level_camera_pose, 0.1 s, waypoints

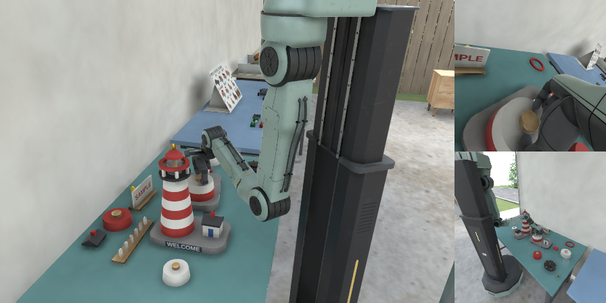R -99 711 1265, 0 100 0, -34 0 94, 33, tips 21 20 131, 22 91 131, 8 53 81, -13 50 71. Base. Camera 810, 1 42 91, 100 -1 0
R475678566500600500466500594033t500500500i500500500m500500500r500500500 B500500500

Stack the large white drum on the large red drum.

R475673566499600501466499594032t501501499i500499500m500500507r500499506
